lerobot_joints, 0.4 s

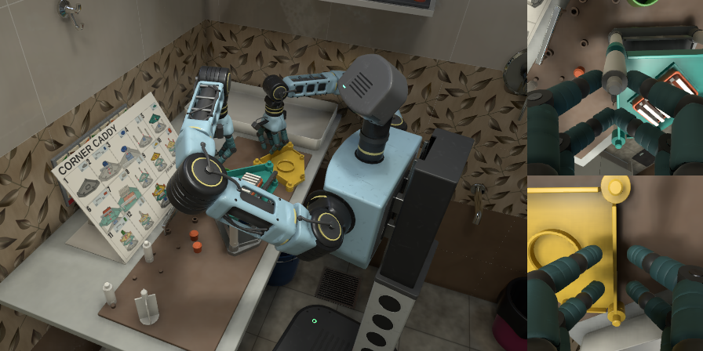R joints 96 59 -90 113 -85 93 -110, 438 -230 65, -1 1 -100, 96 -29 -1, 20, tips 19 -18 131, 19 18 131, -19 18 131, -19 -18 131. L joints 126 35 -97 99 121 -99 115, 419 110 232, 1 1 -100, -64 -77 -1, 15, tips 19 15 130, 19 -16 130, -19 -5 127, -19 5 126. Torso joints 613. Base. Camera -134 835 904, 38 -68 -63, -85 -52 4
{"right_j1.pos": 95.5, "right_j2.pos": 59.5, "right_j3.pos": -89.9, "right_j4.pos": 112.8, "right_j5.pos": -85.2, "right_j6.pos": 93.2, "right_j7.pos": -109.9, "right_grip.pos": 18, "right_thumb_x.pos": 18.7, "right_thumb_y.pos": -18.3, "right_thumb_z.pos": 131.4, "right_index_x.pos": 18.6, "right_index_y.pos": 17.8, "right_index_z.pos": 131.0, "right_middle_x.pos": -18.6, "right_middle_y.pos": 17.9, "right_middle_z.pos": 131.3, "right_ring_x.pos": -18.6, "right_ring_y.pos": -17.9, "right_ring_z.pos": 131.5, "left_j1.pos": 126.1, "left_j2.pos": 34.8, "left_j3.pos": -96.8, "left_j4.pos": 99.1, "left_j5.pos": 120.9, "left_j6.pos": -99.3, "left_j7.pos": 115.1, "left_grip.pos": 13, "left_thumb_x.pos": 18.6, "left_thumb_y.pos": 15.0, "left_thumb_z.pos": 129.7, "left_index_x.pos": 18.6, "left_index_y.pos": -15.9, "left_index_z.pos": 130.2, "left_middle_x.pos": -18.6, "left_middle_y.pos": -5.4, "left_middle_z.pos": 126.6, "left_ring_x.pos": -18.6, "left_ring_y.pos": 4.7, "left_ring_z.pos": 126.4, "t1.pos": 612.6, "forward.pos": 0.0, "left.pos": 0.0, "turn_left.pos": 0.0}

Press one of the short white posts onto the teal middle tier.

{"right_j1.pos": 95.5, "right_j2.pos": 59.5, "right_j3.pos": -89.9, "right_j4.pos": 112.8, "right_j5.pos": -85.2, "right_j6.pos": 93.2, "right_j7.pos": -109.9, "right_grip.pos": 18, "right_thumb_x.pos": 18.7, "right_thumb_y.pos": -18.5, "right_thumb_z.pos": 131.4, "right_index_x.pos": 18.6, "right_index_y.pos": 18.0, "right_index_z.pos": 131.5, "right_middle_x.pos": -18.6, "right_middle_y.pos": 17.6, "right_middle_z.pos": 131.4, "right_ring_x.pos": -18.6, "right_ring_y.pos": -18.1, "right_ring_z.pos": 131.5, "left_j1.pos": 125.0, "left_j2.pos": 34.9, "left_j3.pos": -97.5, "left_j4.pos": 100.8, "left_j5.pos": 119.7, "left_j6.pos": -98.1, "left_j7.pos": 116.0, "left_grip.pos": 0, "left_thumb_x.pos": 18.6, "left_thumb_y.pos": -6.9, "left_thumb_z.pos": 119.7, "left_index_x.pos": 18.6, "left_index_y.pos": 18.2, "left_index_z.pos": 110.2, "left_middle_x.pos": -18.6, "left_middle_y.pos": 16.4, "left_middle_z.pos": 112.7, "left_ring_x.pos": -18.6, "left_ring_y.pos": -16.2, "left_ring_z.pos": 112.4, "t1.pos": 612.6, "forward.pos": 0.0, "left.pos": -0.1, "turn_left.pos": 0.0}
